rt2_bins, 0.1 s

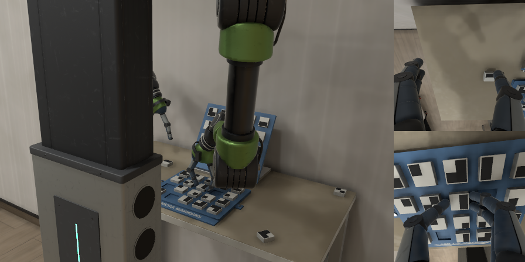R 427 63 27, 0 0 -100, -1 -100 0, 36, tips 0 -27 145, 12 26 146, -12 26 146. L 614 400 98, -1 0 -100, -13 -99 0, 126, tips 0 75 145, 12 -74 147, -12 -74 147. Base. Camera -629 -540 632, 81 49 -32, 52 -85 3

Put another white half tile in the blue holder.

0 127 128 131 128 128 128 175 128 128 128 128 128 128 128 129 128 128 128 128 128 128 128 0 128 128 128 128 128 128 128 128 128 128 128 128
